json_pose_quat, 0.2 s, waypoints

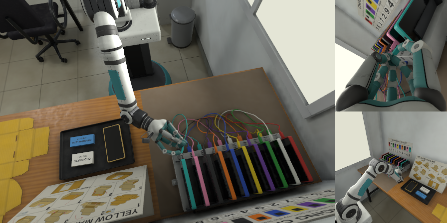R 782 199 918, 65 76 -2, -18 14 -97, 2, tips 0 -10 147, 38 -14 147, 8 2 144, 0 9 151, -6 -2 150. Base. Camera 920 128 1599, -39 5 -92, 18 98 -2
{"arm": {"position": [0.782, 0.199, 0.918], "rotation": [0.681, -0.635, 0.323, -0.168], "gripper": 0.002, "thumb": [0.000, -0.010, 0.147], "index": [0.038, -0.014, 0.147], "middle": [0.008, 0.002, 0.144], "ring": [0.000, 0.009, 0.151], "little": [-0.006, -0.002, 0.150]}, "base": [0.000, 0.000, 0.000]}

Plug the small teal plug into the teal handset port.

{"arm": {"position": [0.786, 0.196, 0.919], "rotation": [0.686, -0.644, 0.309, -0.141], "gripper": 0.000, "thumb": [0.000, -0.001, 0.142], "index": [0.026, -0.008, 0.143], "middle": [0.000, -0.001, 0.139], "ring": [0.007, -0.010, 0.141], "little": [0.012, 0.004, 0.140]}}
